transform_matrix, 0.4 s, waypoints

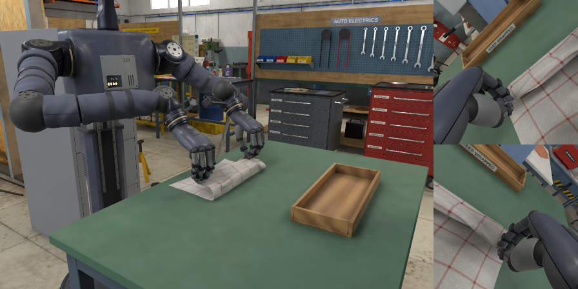R 568 11 908, 6 1 -100, 97 25 6, 0, tips 16 43 122, 21 55 125, 4 54 124, -13 50 122, -27 53 109. L 516 228 907, 6 1 -100, -99 -16 -6, 0, tips 16 -44 122, 21 -56 125, 5 -56 124, -12 -53 122, -28 -55 110. Base. Camera 1229 -480 1227, -74 61 -28, 63 77 0
right matrix: -0.247 0.967 0.056 0.568 0.969 0.247 0.012 0.011 -0.002 0.057 -0.998 0.908; gripper: 0.000; thumb: 0.016 0.043 0.122; index: 0.021 0.055 0.125; middle: 0.004 0.054 0.124; ring: -0.013 0.050 0.122; little: -0.027 0.053 0.109
left matrix: 0.159 -0.986 0.057 0.516 -0.987 -0.159 0.011 0.228 -0.002 -0.058 -0.998 0.907; gripper: 0.000; thumb: 0.016 -0.044 0.122; index: 0.021 -0.056 0.125; middle: 0.005 -0.056 0.124; ring: -0.012 -0.053 0.122; little: -0.028 -0.055 0.110
base: 0.000 0.000 0.000

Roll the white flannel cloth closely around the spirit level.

right matrix: -0.249 0.967 0.053 0.558 0.969 0.249 0.011 0.008 -0.003 0.054 -0.999 0.892; gripper: 0.012; thumb: 0.015 0.033 0.125; index: 0.021 0.061 0.125; middle: 0.004 0.061 0.125; ring: -0.013 0.060 0.122; little: -0.027 0.061 0.109
left matrix: 0.158 -0.986 0.054 0.506 -0.987 -0.158 0.011 0.226 -0.002 -0.055 -0.999 0.892; thumb: 0.016 -0.039 0.123; index: 0.021 -0.057 0.124; middle: 0.005 -0.060 0.125; ring: -0.013 -0.060 0.122; little: -0.028 -0.061 0.110
